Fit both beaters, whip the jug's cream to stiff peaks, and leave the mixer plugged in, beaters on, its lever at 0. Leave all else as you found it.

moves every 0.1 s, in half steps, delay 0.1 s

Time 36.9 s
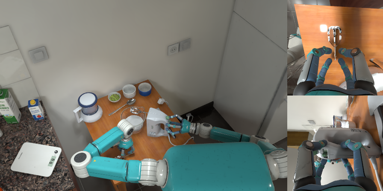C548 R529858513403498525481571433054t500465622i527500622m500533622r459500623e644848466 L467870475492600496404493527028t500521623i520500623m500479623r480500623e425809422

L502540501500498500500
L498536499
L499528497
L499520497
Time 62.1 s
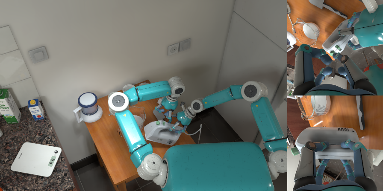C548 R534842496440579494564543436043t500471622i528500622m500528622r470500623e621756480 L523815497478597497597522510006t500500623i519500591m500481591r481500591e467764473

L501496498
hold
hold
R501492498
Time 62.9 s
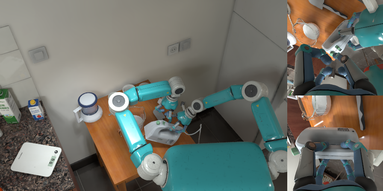C548 R534842496439579493563544436043t500471622i528500622m500528622r470500623e621756480 L523815497478597498597522510006t500500623i519500591m500481591r481500591e467764473

R501492498500500506500 L501498498
L504506499e506498502
L508518502501498503500
L510528507501498504500
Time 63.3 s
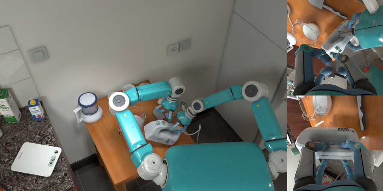C548 R534842496438578494563544436043t500471622i528500622m500528622r470500623e622757481 L524816498477597498597523510006t500500623i519500591m500481591r481500591e467764473

Rt500530484i460501472m501459472r542501471 L508536509
L503532505
L496520501
L494508498502500501500
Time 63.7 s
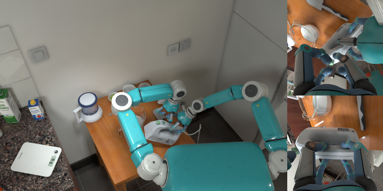C548 R534842496438578494563544436043t500471622i528500622m500528622r470500623e622757481 L524824500476597497596524511006t500500623i519500591m500481591r481500591e469768476

hold
hold
L501496496
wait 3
Ri460501472m501459472r542501471 L501496496
Ri460501472m501459472r542501471
Ri460501472m501459472r542501471
Ri460501472m501459472r542501471
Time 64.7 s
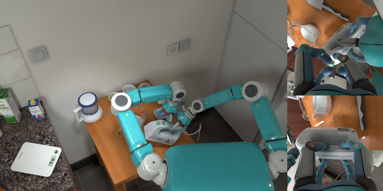C548 R534842496438578494563544436043t500471622i528500622m500528622r470500623e622757481 L524824499476597498596525511006t500500623i519500591m500481591r481500591e469768476

Ri460501472m501459472r542501471
Ri460501472m501459472r542501471 L499498497
Ri460501472m501459472r542501471 L497502497
Ri460501472m501459472r542501471 L495504496
Ri460501472m501459472r542501471 L495504496
Ri460501472m501459472r542501471 L497504497
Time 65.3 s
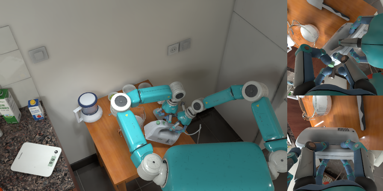C548 R534842496438578494563544436043t500471622i528500622m500528622r470500623e622757481 L523825499476597498596525511006t500500623i519500591m500481591r481500591e468769475

Ri460501472m501459472r542501471 L496504499
Ri460501472m501459472r542501471 L494504498500498500500
Ri460501472m501459472r542501471 L495504496
Ri460501472m501459472r542501471 L495504496
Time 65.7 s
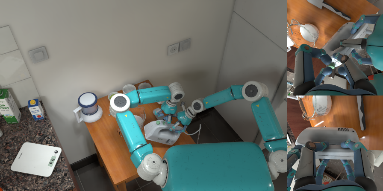C548 R534842496438578494563544436043t500471622i528500622m500528622r470500623e622757481 L522827499476597497596525512006t500500623i519500591m500481591r481500591e467769475

Ri460501472m501459472r542501471 L496504499
Ri460501472m501459472r542501471 L496504499
Ri460501472m501459472r542501471 L497504497
Ri460502472m501459472r542502471 L497502495
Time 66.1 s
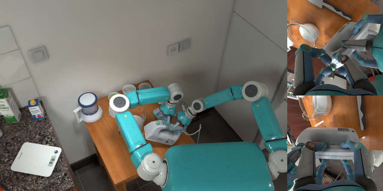C548 R534842496438578493563544436043t500471622i528500622m500528622r470500623e622757481 L521828500476597498596524512006t500500623i519500591m500481591r481500591e467770475

R501492498i460502472m501459472r542502471 L501496498
Ri460502472m501459472r542502470
Ri460502472m501459472r542502470 L501496496t500499500
R503492497i460502472m501459472r542502470
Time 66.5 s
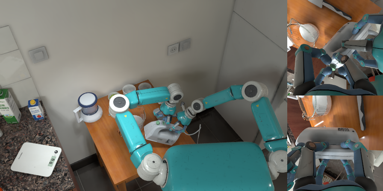C548 R534842496438579494563544436043t500471622i528500622m500528622r470500623e621757481 L521829500476597497596525512006t500500623i519500591m500481591r481500591e466770475

Ri460502472m501459472r542502470
Ri460502472m501459472r542502470
Ri460502472m501459472r542502470
Ri460502472m501459472r542502470 L500496494
Ri460502472m501459472r542502470 L502498488
Ri460502472m501459472r542502470 L500498485
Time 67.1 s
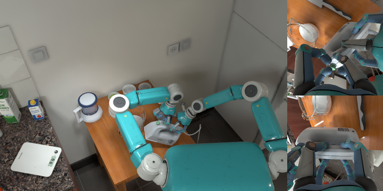C548 R534842496438579493563544437043t500471622i528500622m500528622r470500623e621757481 L521828499476597498596524512006t500500624i519500591m500481591r481500591e466770475

Ri460502472m501459472r542502470 L501498484
Ri460502472m501459472r542502470 L501498484t500499499
Ri460502472m501459472r542502470 L501498484
Ri460502472m501459472r542502470 L502498486
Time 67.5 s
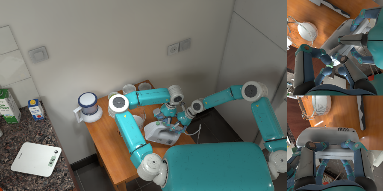C548 R534842496439579493564544437044t500471622i528500622m500528622r470500623e621757481 L522828496476597498596525512005t500499623i519500591m500481591r481500591e466770475

Ri460502472m501459472r542502470 L502498486
Ri460502472m501459472r542502470 L503498484t500501501
Ri460502473m501459472r542502470 L501498484t500502501
Ri460502472m501459472r542502470 L501498484
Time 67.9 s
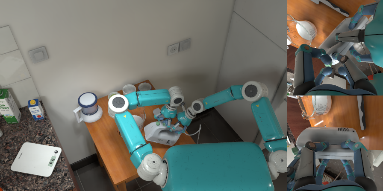C548 R534842496439579493564544437043t500471622i528500622m500528622r470500623e621757481 L522828494476597498596525512005t500499622i519500591m500481591r481500591e465770474

Ri460502473m501459472r542502470 L501498484
Rt500529485i460502473m501459472r542502470 L504498482t500502501
Ri460502473m501459472r542502470 L504498482
Ri460502473m501459472r542502470 L504500482
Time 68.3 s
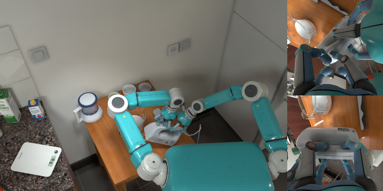C548 R534842495439579493564545437043t500471622i528500622m500528622r470500623e621757481 L522829492475597498596525512005t500499623i519500591m500481591r481500591e465770474

Ri460502473m501459472r542502470 L503500484
Ri460502473m501459472r542502470
Ri460502473m501459472r542502470 L501498490t500502502
Ri460502473m501459472r542502470
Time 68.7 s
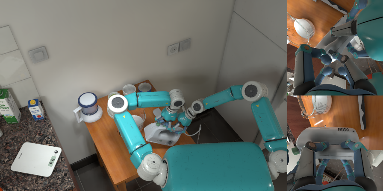C548 R534843495439579493565545438043t500471622i528500622m500528622r470500623e621757481 L522828490476597498596524512006t500500623i519500591m500481591r481500591e465770474

Ri460502473m501459472r542502470
Ri460502473m501459472r542502470 L500500494t500502501
Ri460502473m501459472r542502470 L499500504
Ri460502473m501459472r542502470 L500492513
Ri460502473m501459472r542502470 L504472514
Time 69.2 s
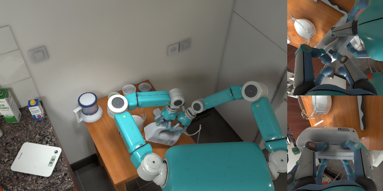C548 R534842496439579494564545438043t500471622i528500622m500528622r470500623e621757481 L522828491476597498596524512006t500500624i519500591m500481591r481500591e465770474

Ri460502473m501459472r542502470 L509450511t500501500
Ri460502473m501459472r542502470 L510442507500498500500t500499499
Ri460502473m501459472r542502470 L509446505
Ri460502473m501459472r542502470 L507460504e510472495
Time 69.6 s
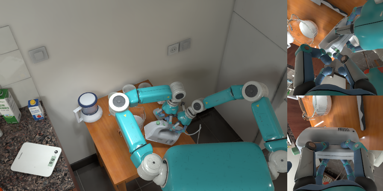C548 R534842496438578494563545436043t500471622i528500622m500528622r470500623e622757481 L524818494476597497596525513006t500501623i519500591m500481591r481500591e467765474

Ri460502473m501459472r542502470 L504474501e508474494
Ri460502473m501459472r542502470 L503484499e504478493
Ri460502473m501459472r542502470 Le504486495
Ri460502473m501459472r542502470
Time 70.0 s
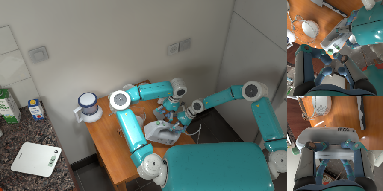C548 R534842496438578494563544436043t500471622i528500622m500528622r470500623e622757481 L524814495476597497596525513006t500500623i519500591m500481591r481500591e469760472

Ri460502473m501459472r542502470
Ri460502473m501459472r542502470
Ri460502473m501459472r542502470
R501492498i460502473m501459472r542502470 L497494495
R498492499501496509500i460502473m502459472r542502470 L490488491
R496492501501492515500i460502473m502459472r542502470 L481478486
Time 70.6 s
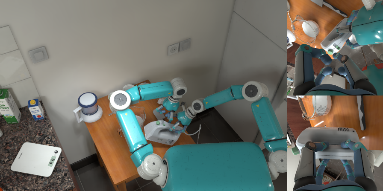C548 R534842496438578494563544436043t500471622i528500622m500528622r470500623e622757481 L524814495476597497596525513006t500500623i519500591m500481591r481500591e468760472

R492498504503488524500i460502473m502459472r542502470 L471466480
R492506506502488532500i460502473m502459472r542502470 L462458475
R496514505497490541500i460502473m502459472r542502470 L458456474e464472461
R502516501490496545500i460502473m502459472r542502469 L462458475e469464459
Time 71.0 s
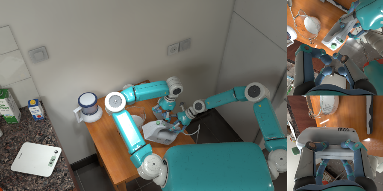C548 R532843497429569490561554442044t500471622i528500622m500528622r470500623e629768486 L518808491476597497596524513006t500500623i519500591m500481591r481500591e463757468

R509516497482504545500i460502473m502459472r542502470 L473468479e477474467
R511510493476508543500i460502473m502459472r542502469 L483480486
R511508491472512541500i460502473m502459472r542502469 L492490493
R511504493470514541500i460502473m502459472r542502469
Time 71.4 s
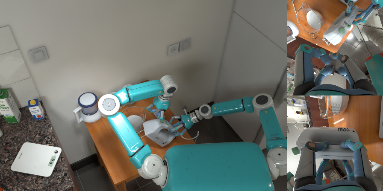C548 R533849497410541484540562433044t500471622i528500622m500528622r470500623e648804488 L511802487476597497596525513006t500500623i519500591m500481591r481500591e457752460

R509504497474518542500i460502473m502459472r542502469
R504504501480522542500i460502473m502459472r542502469
R494510511492526539500i460502473m502459472r542502469
R487518521504530535500i460502473m502459472r542502469
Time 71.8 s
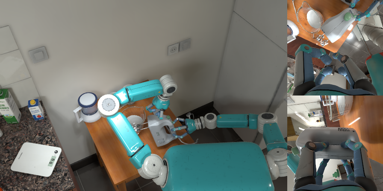C548 R535851498401513494512557419043t500471622i528500622m500528622r470500623e654832477 L511802487475597497596525513006t500500623i519500591m500481591r481500591e457752460

R479524527514534528500i460502473m502459472r542502469 L499498497
R474528528522534517500i460502473m502459472r542502469
R474530521522530509500i460502473m502459472r542502469
R479530514517524505500i460502473m502459472r542502469
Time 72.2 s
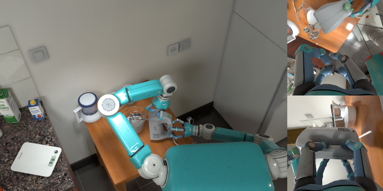C548 R530859505402499519485566426044t500471622i528500622m500528622r470500623e646852462 L511802487475597497596525513006t500500623i519500591m500481591r481500591e457752460

R488524505511512506500i460502473m502459472r542502469
R494516498i460502473m502459472r542502469
R497504495503500505500i460502473m502459472r542502469
Ri460502473m502459472r542502469
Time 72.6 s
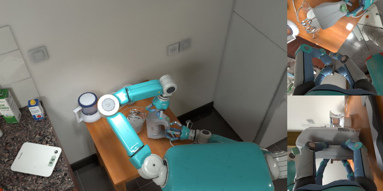C548 R528866507404497526479570432044t500471622i528500622m500528622r470500623e641857457 L511802487475597497596525513006t500500623i519500591m500481591r481500591e457752460

R499490497i460502473m502459472r542502469
R499490497503500505500i460503473m502459472r542502469
Ri460503473m502459472r542502469
Ri460503473m502459472r542502469
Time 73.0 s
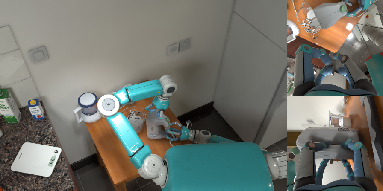C548 R528866507404497527479571432044t500471622i528500622m500528622r470500623e641857457 L511802487475597497596525513006t500500623i519500591m500481591r481500591e457752460

Ri460503473m502459472r542502469
Ri460503473m502459472r542502469
Ri460503473m502459472r542502469
R499490496i460503473m502459472r542502469
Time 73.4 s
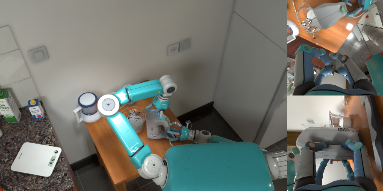C548 R528866507404497527479571432044t500471622i528500622m500528622r470500623e641857456 L511802487475597497596525513006t500500623i519500591m500481591r481500591e457752460

Ri460503473m502459472r542502469
Ri460503473m502459472r542502469
Ri460503473m502459472r542502469
Ri460503473m502459472r542502469
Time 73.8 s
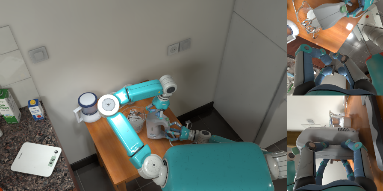C548 R528865506404497527479571432044t500471622i528500622m500528622r470500623e641857457 L511802487475597497596525513006t500500623i519500591m500481591r481500591e457752460

R501494498i460503473m502459472r542502469
R501498496i460503473m502459472r542502469
R501500496i460503473m502459472r542502469
R499502496i460503473m502459472r542503469
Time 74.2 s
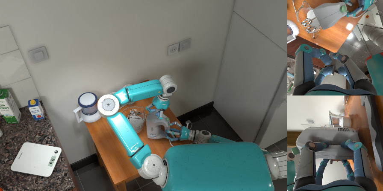C548 R528866507404497527479571432044t500471622i528500622m500528622r470500623e641857456 L511802487475597497596525513006t500500623i519500591m500481591r481500591e457752460

R499502497i460503473m502459472r542503469
R499502497i460503473m502459472r542503469
R501502498i460503473m502459472r542503469
R501502496i460503473m502459472r542503469
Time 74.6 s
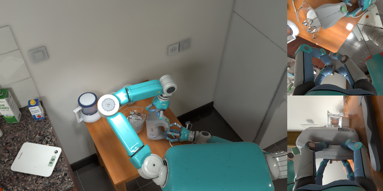C548 R528868507404497527479571432044t500471622i528500622m500528622r470500623e640858455 L511802487475597497596525513006t500500623i519500591m500481591r481500591e457752460

R499502496i460503473m502459472r542503469
R499504497i460503473m502459472r542503469
R501506498i460503473m502459472r542503469
R501508498i460503473m502459472r542503469
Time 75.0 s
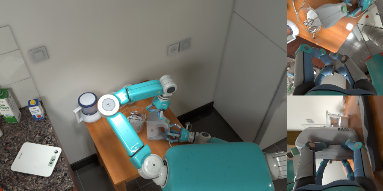C548 R528870506404496527478571433043t500471622i528500622m500528622r470500623e639859453 L511802487475597497596525513006t500500623i519500591m500481591r481500591e457752460

R501494498501500503500i460503473m502459472r542503469
Ri460503473m502459472r542503469
Ri460503473m502459472r542503469
Ri460503473m502459472r542503469
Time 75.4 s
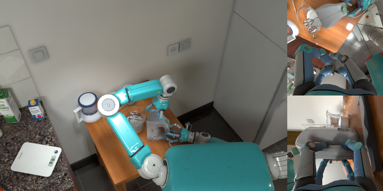C548 R528870506404495526478571433043t500471622i528500622m500528622r470500623e639859453 L511802487475597497596525513006t500500623i519500591m500481591r481500591e457752460

Rt500529486i460503473m502459472r542503469
Ri460503473m502459472r542503469
Ri460503473m502459472r542503469
R501494498501500504500i460503473m502459472r542503469
Ri460503473m502459472r542503469
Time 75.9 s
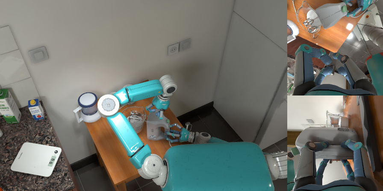C548 R528870506404495527478571433044t500471623i528500622m500528622r470500623e639859453 L511802487475597497596525513006t500500623i519500591m500481591r481500591e457752460

Ri460503473m502459472r542503469
Ri460503473m502459472r542503469
R501496498501500498500t500523490i467502482m502467482r535502479
Rt500508498i488501496m501487496r513501496
Rt500499500i501500500m500501500r499500500
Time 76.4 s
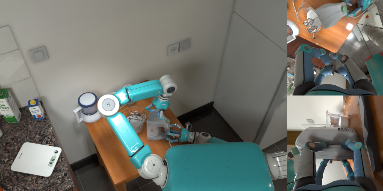C548 R528869506404496526479571433044t500471623i528500622m500528622r470500623e639859454 L511802487475597497596525513006t500500623i519500591m500481591r481500591e457752460

Rt500498500i502500500m500502500r498500500
R499496497501500503500t500497500i503500500m500503500r497500500
Rt500497500i503500500m500503500r497500500
Rt500487500i514500501m500514501r488500500
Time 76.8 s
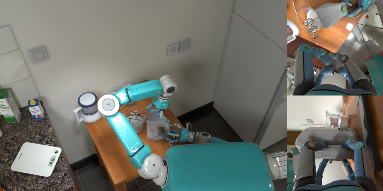C548 R528870506404496527478571433049t500468623i530500622m500531622r468500623e639859454 L511802487475597497596525513006t500500623i519500591m500481591r481500591e457752460

Rt500480499i522500500m500521500r480500499
Rt500482499i517500500m500516500r484500499
Rt500493500i508500500m500508500r492500500
Rt500501500r499500500
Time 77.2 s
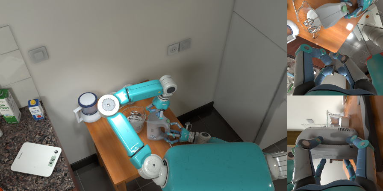C548 R528869506404495526478571433086t500449622i549500623m500548623r451500623e639859453 L511802487475597497596525513006t500500623i519500591m500481591r481500591e457752460

hold
Rt500502500
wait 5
R503498499
R516496495499500497500
R533492489
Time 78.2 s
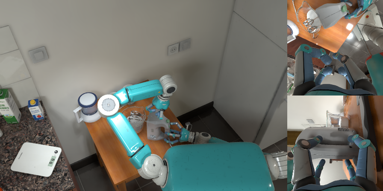C548 R529869506404496526479571433084t500451623i549500623m500549623r451500623e641859453 L511802487475597497596525513006t500500623i519500591m500481591r481500591e457752460

R553486485
R567474486499500497500
R568446492499500491500
R558416504497500489500
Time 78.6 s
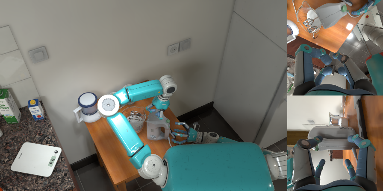C548 R542863504404500527481571432084t500451623i549500623m500549623r451500623e657854457 L511802487475597497596525513006t500500623i519500591m500481591r481500591e457752460

R547398511496498486500
R539390515497498484500
R539388517497500484500
R539390517495500484500
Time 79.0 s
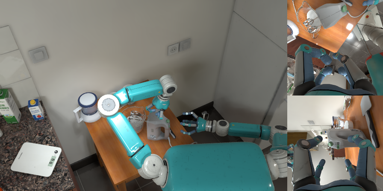C548 R551844507404510527488571430084t500451623i549500623m500549623r451500623e669833471 L511802487475597497596525513006t500500623i519500591m500481591r481500591e457752460

R536400513497498484500
R530412512498498487500
R520436509497500491500
R513458506498500493500
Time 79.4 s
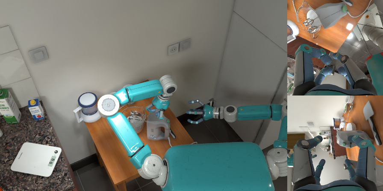C548 R558824510406520526495569428084t500451623i549500623m500549623r451500623e676800480 L511802487475597497596525513006t500500623i519500591m500481591r481500591e457752460

R506478502
hold
hold
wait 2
R500500500
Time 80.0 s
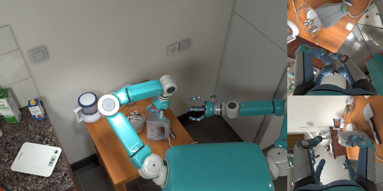C548 R559821511406523526497569428084t500451623i549500623m500549623r451500623e677791480 L511802487475597497596525513006t500500623i519500591m500481591r481500591e457752460

hold
hold
R499498497
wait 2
R501492498 L501492498e498508506
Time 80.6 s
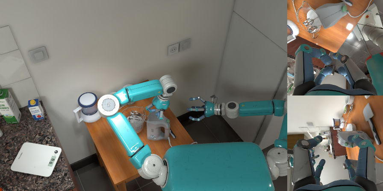C548 R559821511406523526497569428084t500451623i549500623m500549623r451500623e677792480 L511802487475597497596525513006t500500623i519500591m500481591r481500591e457752460

R501478498e501482498 L501478498e495518517
R499462497e499466497 L501462498e497516524
R499452497e499456497 L499454496e499508523
R501456496e499456497 L499456496e502504520
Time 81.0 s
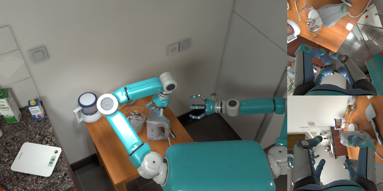C548 R559814511406523526497569428084t500451623i549500623m500549623r451500623e677785480 L511795487476597497596525513006t500500623i519500591m500481591r481500591e457755464

R501464498e499464497 L501464498e503502518
R500480500e498480499 L500482500
hold
hold
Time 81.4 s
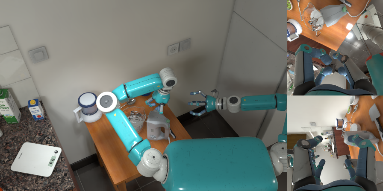C548 R559810511406523526497569428084t500451623i549500623m500549623r451500623e677780479 L511791487476597497596525513006t500500623i519500591m500481591r481500591e457755467

L501494498
hold
hold
B499500504
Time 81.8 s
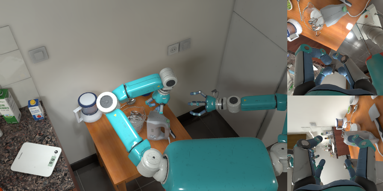C548 R559810511406523526497569428084t500451623i549500623m500549623r451500623e677780479 L511790487476597497596525513006t500500623i519500591m500481591r481500591e457755467

B496500512
B492500525
R498496493 L498496493 B488500537
B485501547
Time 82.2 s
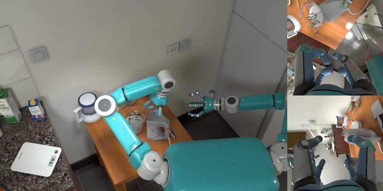C548 R553810507405523520501569428084t500451623i549500623m500549623r451500623e673780482 L507790480476597496595525518006t500500623i519500591m500481591r481500591e454755456

R499498497 B482502557
L500498500 B480503567
R498498499 L499498497 B478505579
B476506589
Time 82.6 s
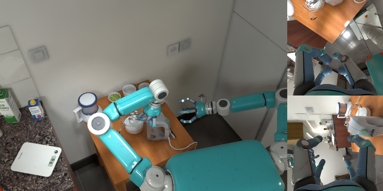C548 R542810497403523508510569428084t500451623i549500623m500549623r451500623e665780487 L499790465476597493592525530006t500500623i519500591m500481591r481500591e450755438

B475507599
L498498499500498500500 B474509604
R498498499 B473510606
B474513603
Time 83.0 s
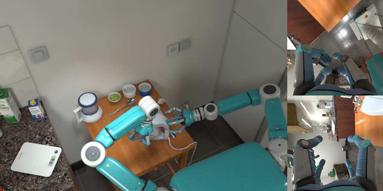C548 R523810476404523485527569433084t500451623i549500623m500549623r451500623e643780496 L489790435479597487582525552006t500500623i519500591m500481591r481500591e448755394

B475515599
B477517593
B479519587
B483522578
